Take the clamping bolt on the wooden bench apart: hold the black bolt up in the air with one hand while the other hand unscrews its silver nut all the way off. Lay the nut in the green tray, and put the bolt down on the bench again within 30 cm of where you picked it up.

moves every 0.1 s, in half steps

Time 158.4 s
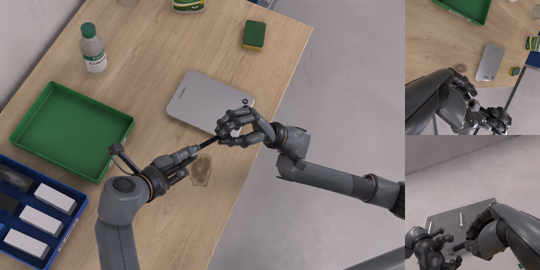C563 R528742371409498459480415548007t517537623i525561624m506561624r486543557e655790352 L510743361583500555515404477035t517479623i526427625m506427625r487460566e499690246

L503498497
R501496497
hold
hold
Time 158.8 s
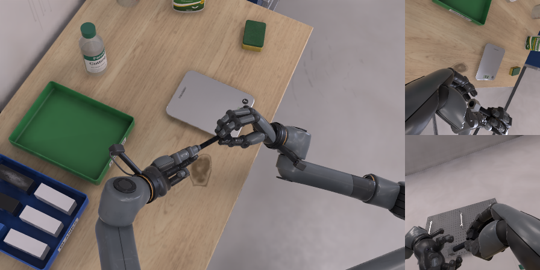C563 R528741371409498459481414548007t517537623i525561624m506561624r486543557e655790352 L510743361583500555515404477035t517479623i526427625m506427625r487460566e499690246

hold
hold
R502500499503498503500 L499498498497500499500t500499500i500502500m500502500
R501502502506498505500 L499500498497500497500t500493501i499508500m500508500
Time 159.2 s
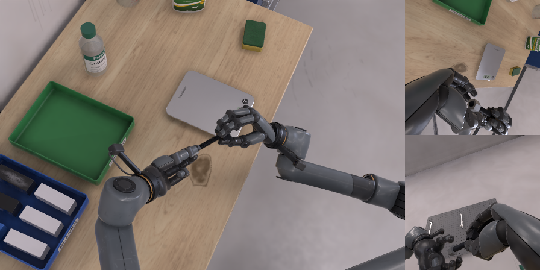C563 R528741371409497458481414547007t517537623i525561624m506561624r486543557e655789353 L510743361583500555515404478035t517479623i526428625m506427625r487460566e499690246

R501502502506498505500 L499500498495500497500t500489500i499512500m500512500
R500502500506500505500 L500500500494500495500t500494500i500503500m500505500
R500500500508500504500 Lt501492498i500505499m500504498r500500499
R499498498508500506500 L500498500497500497500t502483495i499509497m500508496r500500497
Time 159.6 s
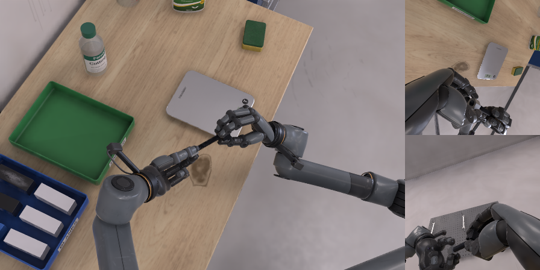C563 R528742371409497458483411543007t517537623i525561624m506561623r486543557e655789354 L510743361583500555512403481017t517470623i525436625m506437624r487460566e498690246

R502498499508500506500 L500500500495500497500i499510497
R502500499506500505500 L500500500495500497500t502484494i499509497m500508497r500500497
R500500500506500505500 L500500500495500497500t502482494i499509497m500508497r500500497
R500498500511500507500 L500500500492500494500t502481494i499510497m500509497r500500497
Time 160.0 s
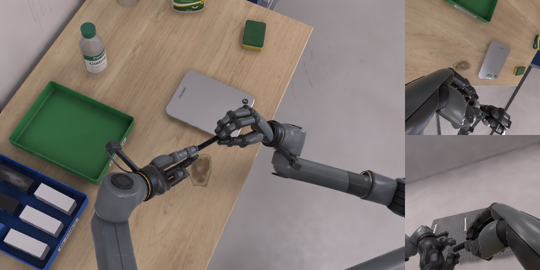C563 R528742371410495458487409538007t517537623i525561624m506560623r486543557e654788354 L510743361583500556510402485013t517467623i525438624m506438624r487460562e497691247

R500500500533500523500 L500500500479500486500r500500497e488510516
R501502502556500539500 L500500500465502475500t503480493i499511497m500510496r500500497
R499504504575500550500 L501500502460502473500
R495504506585498555500 L499498503461502475500t504477491i499512496m500512495r500499498
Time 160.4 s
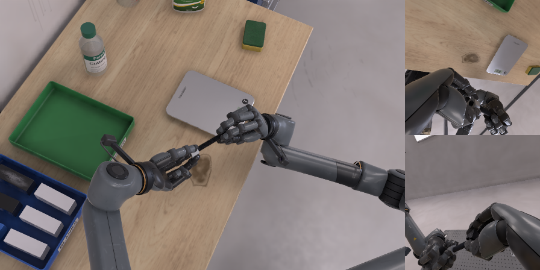C563 R528742371411489455511401502007t517537623i525561624m506561623r486543557e645783360 L510743361583499555495400507012t516467623i525439624m506438624r487460558e493697251

R495504504590498559500 L495498497463500476500e442638508
R494504502593498561500 L492500496462498474500i499511496r500499499
R497500503595500562500 L497500499452500467500t504479492m500511495r500499499
R500498506595500562500 L500500500436502457500t503480493i499510497m500510496r500499499
